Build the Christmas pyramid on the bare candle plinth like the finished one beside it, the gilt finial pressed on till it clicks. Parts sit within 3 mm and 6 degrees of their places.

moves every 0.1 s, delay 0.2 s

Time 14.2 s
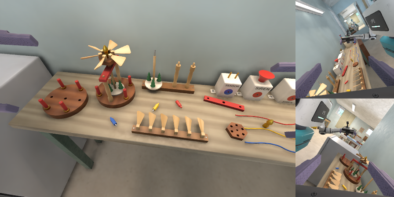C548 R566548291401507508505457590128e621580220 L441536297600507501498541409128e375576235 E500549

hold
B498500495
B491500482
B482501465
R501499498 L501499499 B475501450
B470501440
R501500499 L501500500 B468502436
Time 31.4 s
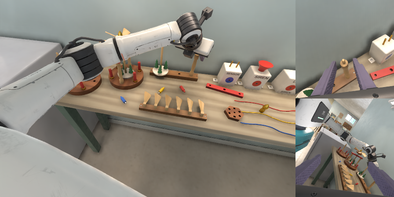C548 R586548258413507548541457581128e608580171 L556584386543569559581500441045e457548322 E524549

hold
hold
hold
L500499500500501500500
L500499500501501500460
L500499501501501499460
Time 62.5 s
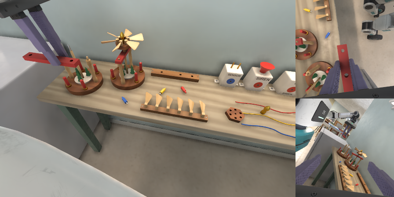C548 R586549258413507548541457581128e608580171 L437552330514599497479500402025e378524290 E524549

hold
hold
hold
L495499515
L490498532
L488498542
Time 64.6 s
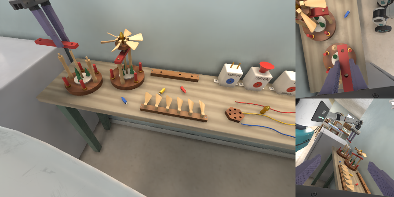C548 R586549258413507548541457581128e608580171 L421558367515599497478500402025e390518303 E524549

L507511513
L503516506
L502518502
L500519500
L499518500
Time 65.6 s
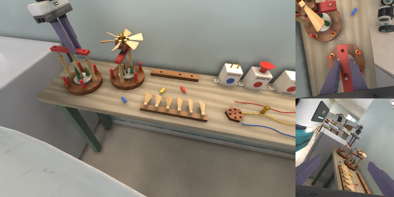C548 R586548258413507548541457581128e608580171 L425569374514599497478500402025e393520306 E524549

L500511500
L500513499
L500511500
L500511500
L500510500
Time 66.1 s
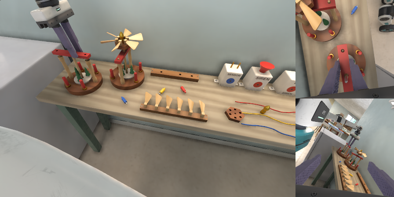C548 R586548258413507548541457581128e608580171 L425574374514599497478500402025e392521306 E524549

L500506500
hold
hold
L500501500500500501513
hold
hold
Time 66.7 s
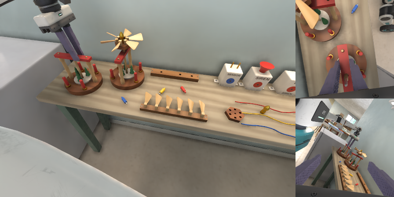C548 R586548258413507548541457580128e608580171 L426577374515599497478500402025e392522306 E524549

L500501500500500500500
hold
hold
L499486500
L500474499
L509473493500498499500
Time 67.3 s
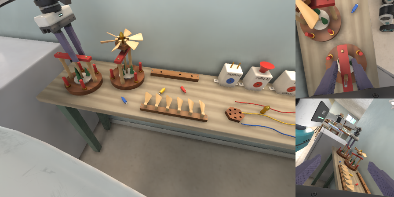C548 R586548258413507548541457581128e608580171 L425577374514599496478500402038e392522306 E524549

L519480486500497498500
L530488478499496497500
L540495472499494496503
L545501470499494495500e491501492
L546504471499494494509
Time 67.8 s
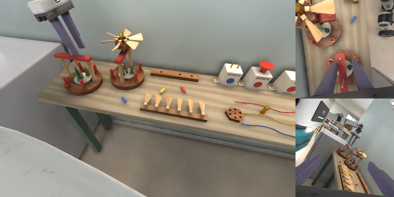C548 R586548258413507548541457581128e608580171 L435566366518598497483500401038e390521303 E524549

L546505472499493494500
L547506473499492494505
L548507474499492493500
L548508475499492493506
L549508476499492493500e505496504
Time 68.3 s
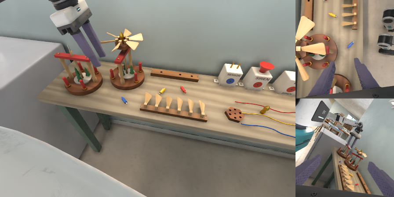C548 R586549258413507548541457581128e608580171 L461568351527596500497501400052e388522302 E524549

L550507477500492493505
L549507478501492493500
L549508479501491492506
L550508480501491492500
L551507481501492493506
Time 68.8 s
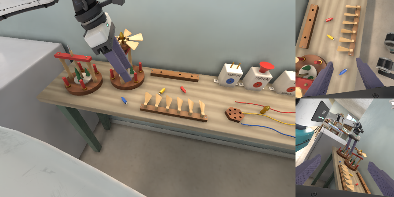C548 R586549258413507548541457581128e608580171 L485572339537593505511501401063e392520305 E524549

L551508482501491493500e528492517
L551508484501491492505e530490516
L551508485502491492500
L551508486502491493506
L551509488502492494500
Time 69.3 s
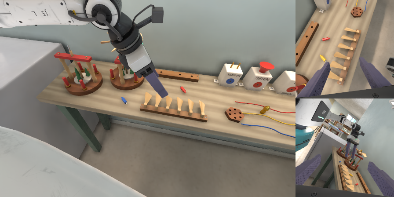C548 R586549258413507548541457581128e608580171 L515577328548586515529500404080e410516316 E524549

L552509490503492494500
L552509492503491493500
L552510493503491494500e555504508
L552511495503492494500e555506504
L552512497503493495500e555511500
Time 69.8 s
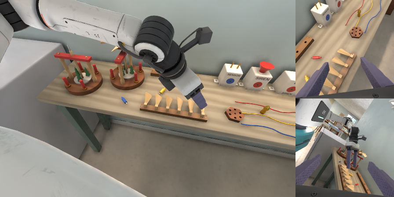C548 R586549258413507548541457581128e608580171 L543582321554580526544500410086e438516323 E524549

L551514499503493495500e555516496
L551515502504493495500e551518493
L549519505504493495500e550521489
L546522508503494496500e544521487
L535525510503495497500
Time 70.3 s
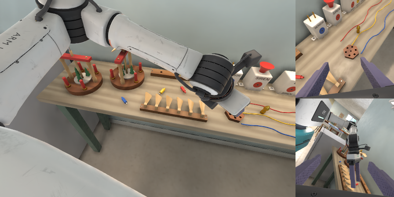C548 R586549258413507548541457581128e608580171 L571590320557573538555500417086e467524320 E524549

L523525510502497498500
L511516508501498499500
L503505505501499499500
hold
hold
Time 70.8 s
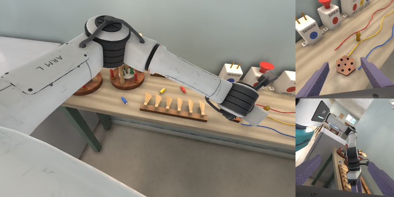C548 R586549258413507548541457581128e608580171 L585600323557570543561500421086e478532316 E524549

hold
hold
L505513504
L511525507
L511527507
L508522506
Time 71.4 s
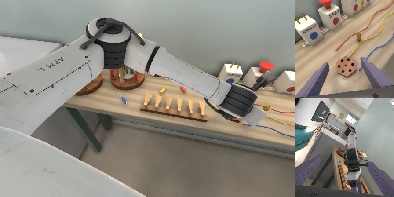C548 R586549258413507548541457580128e608580171 L587604324557570544561500421086e480536315 E524549

L504513504
hold
hold
hold
hold
